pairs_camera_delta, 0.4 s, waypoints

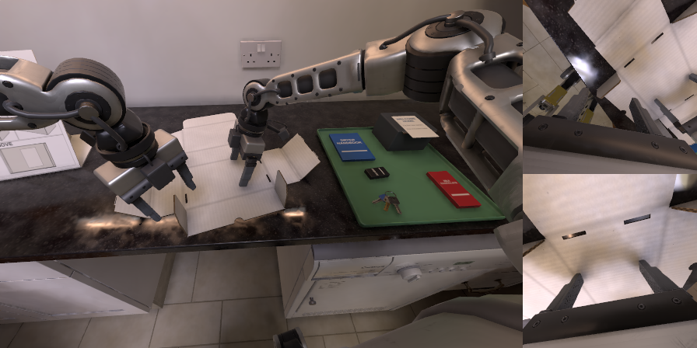R -63 -16 542, -30 73 61, 31 68 -66, 100. L -170 47 373, 9 64 76, 60 -65 48, 73. Base. Head -15 46. Camera 394, 0 -70 -72

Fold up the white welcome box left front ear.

R: position x=+1 y=+13 z=+14 rotation rx=+0.4 ry=+0.1 rz=-0.4 | L: position x=-1 y=+10 z=+12 rotation rx=-1.9 ry=-12.7 rz=-12.3 grip=+13 | base forward=+0 left=+0 turn_left=+0.0 | head pan=+0.1 tilt=-0.1
